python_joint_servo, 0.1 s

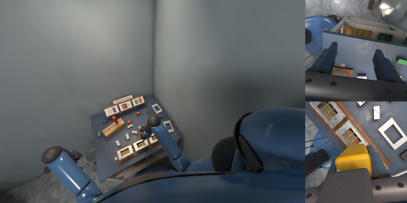R joints -22 -5 123 14 -104 -43, 384 -36 215, 12 31 -94, 94 -35 0, 46. L joints 35 -4 117 0 -112 -115, 339 400 176, 0 0 -100, 99 17 0, 72. Torso joints 831. Base. Camera 100 -22 932, 61 -18 -78, -28 -96 0
right.servo_j([-0.377, -0.094, 2.147, 0.253, -1.817, -0.749])
right.gripper.move(0.046)
left.servo_j([0.616, -0.070, 2.034, 0.003, -1.963, -2.014])
left.gripper.move(0.072)
torso.move(0.831)
base.move(0.000, 0.000, 0.000)

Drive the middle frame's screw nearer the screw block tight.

right.servo_j([-0.377, -0.102, 2.120, 0.252, -1.789, -0.756])
right.gripper.move(0.036)
left.servo_j([0.611, -0.066, 2.030, 0.001, -1.966, -2.010])
